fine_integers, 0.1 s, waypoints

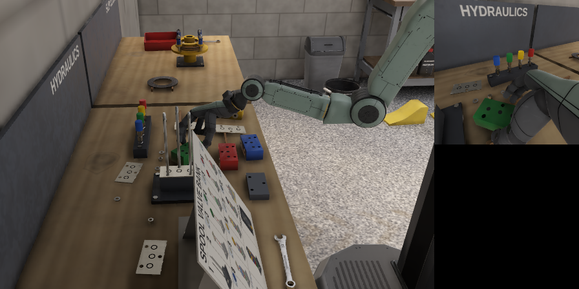R 737 -61 58, 37 44 -82, 77 -64 0, 72, tips 19 10 149, 31 101 150, 8 102 150, -13 49 79. Base. Camera 654 1113 733, 0 -87 -50, -100 -1 1
73672,-6061,5837,-25146,-11718,-7908,7226,1923,1018,14860,3084,10145,14996,796,10163,15023,-1335,4868,7933,0,0,0

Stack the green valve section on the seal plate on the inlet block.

74323,-5218,4325,-25263,-11634,-7908,7241,1934,1033,14839,3091,10131,15008,797,10146,15020,-1332,4869,7895,13,0,6
